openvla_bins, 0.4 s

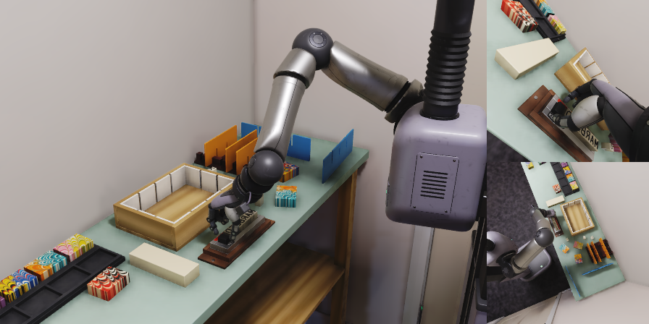R -42 154 1246, 1 90 43, -84 -22 49, 18, tips 13 18 104, 13 61 105, 6 37 62, -9 34 55. Base. Camera 734, -1 -90 -44

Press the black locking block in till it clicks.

128 129 128 128 128 128 56 128 128 128 128 128 128 128 128 128 128 128 128 128 128 128
